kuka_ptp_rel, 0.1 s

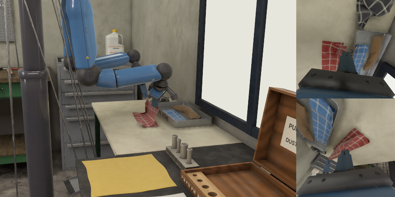R joints 0 -3 100 37 -95 -131, 426 -83 912, 2 60 -80, -70 -56 -44, 2. L joints -11 -8 111 -2 -85 -84, 445 151 905, 30 -2 -95, 95 -8 30, 2. Torso joints 786. Base. Camera -31 -1522 1289, 27 93 -23, 96 -28 1

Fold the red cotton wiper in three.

R: PTP_REL {A1 0.11, A2 1.07, A3 -1.10, A4 -0.11, A5 -0.58, A6 0.34}
R: GRIP(0.0)
L: PTP_REL {A1 0.30, A2 1.93, A3 -1.70, A4 0.42, A5 -2.27, A6 -0.28}
L: GRIP(0.0)
